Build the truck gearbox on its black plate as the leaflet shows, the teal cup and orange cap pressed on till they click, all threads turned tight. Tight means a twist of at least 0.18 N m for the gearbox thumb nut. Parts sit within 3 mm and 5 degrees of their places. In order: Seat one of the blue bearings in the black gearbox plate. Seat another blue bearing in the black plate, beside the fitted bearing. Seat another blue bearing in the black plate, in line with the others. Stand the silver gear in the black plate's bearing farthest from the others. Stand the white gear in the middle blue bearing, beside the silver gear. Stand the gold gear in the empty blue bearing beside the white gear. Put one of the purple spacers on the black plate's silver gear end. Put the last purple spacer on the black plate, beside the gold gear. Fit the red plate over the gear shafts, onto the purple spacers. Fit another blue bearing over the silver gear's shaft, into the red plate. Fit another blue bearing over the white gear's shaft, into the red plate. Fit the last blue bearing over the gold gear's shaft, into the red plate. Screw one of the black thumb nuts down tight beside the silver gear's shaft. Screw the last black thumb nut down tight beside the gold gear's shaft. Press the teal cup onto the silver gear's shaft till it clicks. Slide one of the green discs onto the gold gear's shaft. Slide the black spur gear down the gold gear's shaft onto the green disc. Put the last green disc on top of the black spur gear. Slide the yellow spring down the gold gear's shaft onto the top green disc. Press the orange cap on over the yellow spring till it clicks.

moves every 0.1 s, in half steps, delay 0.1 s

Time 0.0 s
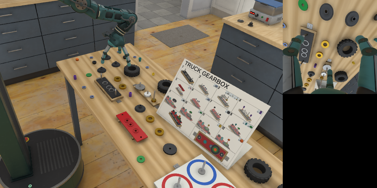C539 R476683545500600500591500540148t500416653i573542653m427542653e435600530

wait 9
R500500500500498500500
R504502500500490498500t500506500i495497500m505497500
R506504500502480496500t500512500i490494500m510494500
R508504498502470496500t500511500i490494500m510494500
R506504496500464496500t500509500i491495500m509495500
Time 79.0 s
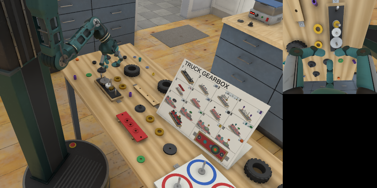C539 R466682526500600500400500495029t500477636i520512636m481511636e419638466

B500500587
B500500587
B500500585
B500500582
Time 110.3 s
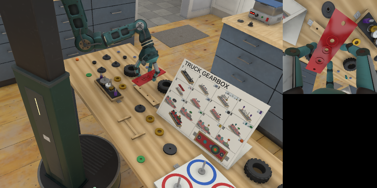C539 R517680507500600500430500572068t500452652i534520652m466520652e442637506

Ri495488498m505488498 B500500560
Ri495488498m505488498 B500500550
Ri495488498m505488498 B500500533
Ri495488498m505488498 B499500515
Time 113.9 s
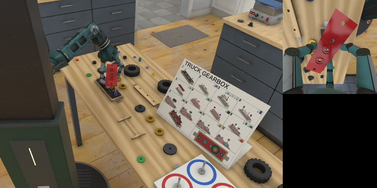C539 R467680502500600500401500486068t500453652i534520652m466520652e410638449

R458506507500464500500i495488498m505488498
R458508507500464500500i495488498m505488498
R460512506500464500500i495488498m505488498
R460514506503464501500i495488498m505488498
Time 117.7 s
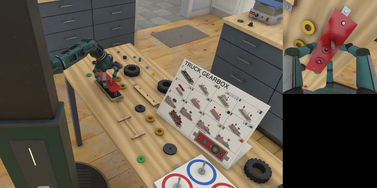C539 R463698510501600501417502444066t500452652i533519651m467519651e408638447

R501508497t500518497i489493497m511493497
R502504499
R501502502500498500500
R499500503
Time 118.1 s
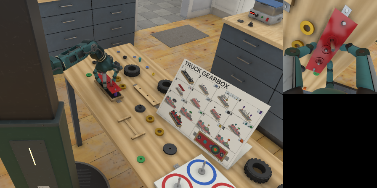C539 R463699510501600501417502444066t500452653i533519651m467519651e408638447

hold
R498500501500502500500
R500500500500504500500i490493497m510493497
Ri490493497m510493497
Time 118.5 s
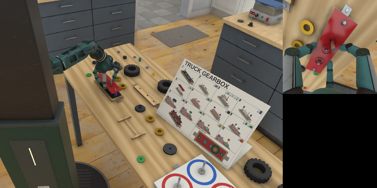C539 R463700510501600501417501445066t500452653i532519651m467519651e408638447

R501500497i490493497m510492497
Ri490493497m510492497
R500500500500498500500i490493497m510492497
R501504502i490492497m510492497
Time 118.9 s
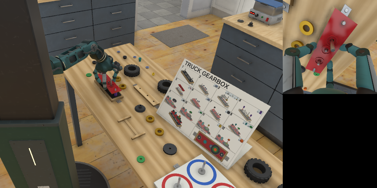C539 R463700510501600501416501445066t500452653i532519651m467519651e408638447

R501506502i490492497m509492497
Ri491492497m509492497
Ri491492497m509492497
Ri491492497m509492497
Ri491492497m509491497
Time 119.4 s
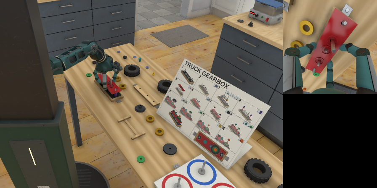C539 R463701510501600501417501444066t500452653i533519651m467519651e408638447

Rt500514498i493494498m507493498
R500502500t500505500i498498500m502498500
Rt500499500i500500501m500500501
Rt500499500i501501501m499501501
Rt500499500i501501501m499501501
R500500500t500498500i502501500m498501500
R500498500t500495499i507504500m493504500
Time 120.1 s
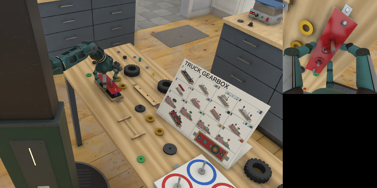C539 R463701510501600501417501444071t500449653i535520652m465520653e408638447

R500490500t500495500i511506500m489506500
R500482500t500498500i510506500
R500470500t500501500i506503500
R500462500t500502500
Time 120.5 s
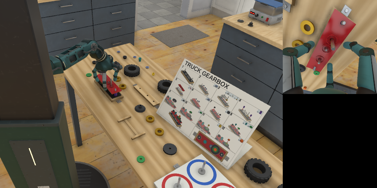C539 R463698510501600501417501444089t500445653i545526652m456526653e408638447

R500466500
R500478500t500501500
R500488500
hold
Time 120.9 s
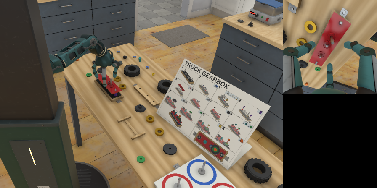C539 R463692510501600501417501444089t500446653i546526652m454526653e408638447

hold
hold
R504492501500504500500t500506500i495497500m505497500
R511480503500508500500t500511497i490494496m510494496
R525460507500514500500t500512495i490494494m510494494
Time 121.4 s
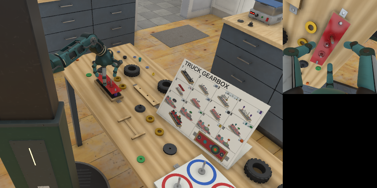C539 R464691510501600501416501446083t500450652i543525652m457525652e408638447

R539442511500522500500t500511490i490494489m510494489
R550424513501530502500t500511487i489494487m511494487
R555414516499534503500t500512490i490494491m510494491
R559410515498534501500i491495495m509495495
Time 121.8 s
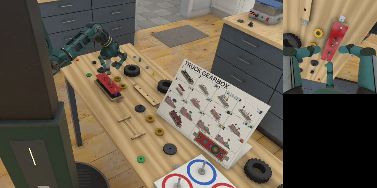C539 R474676513500600501407501464046t500468638i527515638m473515638e417637457

R562410516498534501500i493496498m507496498
R564412515498536501500t500502499i495497499m505497499
R564414517498536501500t500503499
R564414517500536500500t500503500i500500501m501500500
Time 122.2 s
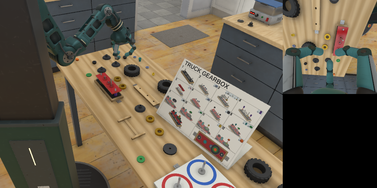C539 R487657516500600500401500488032t500473636i520511636m480511636e430631471

R566418517500536500500t500503498i493496497m507496497
R561426514500532500500t500502500i499500500m501500500
R552438513500528500500t500503499i497498498m503498499
R537454509500520500500t500502501i503502501m497502501
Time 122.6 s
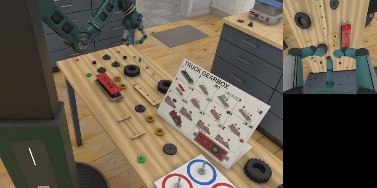C539 R498644519500600500400500509025t500476636i517510635m483510635e440624480

R521472506500512500500t500501501m498501501
R509488501
hold
hold
